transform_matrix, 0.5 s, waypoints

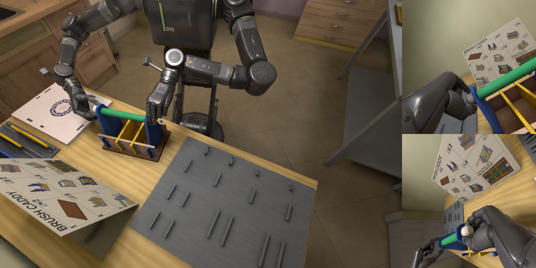R 461 -242 180, 9 100 1, 83 -7 -55, 20, tips 14 31 124, 22 67 126, 4 65 125, -12 59 121, -28 61 109. L 476 -8 186, 41 -17 -90, -90 6 -42, 14, tips 15 -25 124, 15 -64 125, 7 -45 63, -10 -43 56, -22 -42 51. Base. Camera 868 254 720, -56 -12 -82, -19 98 -1
right matrix: 0.549 0.831 0.090 0.461 -0.058 -0.070 0.996 -0.242 0.834 -0.552 0.010 0.180; gripper: 0.020; thumb: 0.014 0.031 0.124; index: 0.022 0.067 0.126; middle: 0.004 0.065 0.125; ring: -0.012 0.059 0.121; little: -0.028 0.061 0.109
left matrix: -0.126 -0.905 0.407 0.476 -0.984 0.061 -0.169 -0.008 0.128 -0.421 -0.898 0.186; gripper: 0.014; thumb: 0.015 -0.025 0.124; index: 0.015 -0.064 0.125; middle: 0.007 -0.045 0.063; ring: -0.010 -0.043 0.056; little: -0.022 -0.042 0.051
base: 0.000 0.000 0.000

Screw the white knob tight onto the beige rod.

right matrix: 0.889 0.448 0.089 0.463 -0.080 -0.040 0.996 -0.243 0.450 -0.893 0.000 0.178; gripper: 0.005; thumb: 0.019 0.057 0.114; index: 0.020 0.049 0.120; middle: 0.004 0.057 0.122; ring: -0.012 0.060 0.121
left matrix: -0.129 -0.905 0.406 0.476 -0.983 0.063 -0.172 -0.008 0.130 -0.421 -0.898 0.185; gripper: 0.000; thumb: 0.016 -0.045 0.119; index: 0.018 -0.043 0.118
base: 0.000 0.000 -0.001
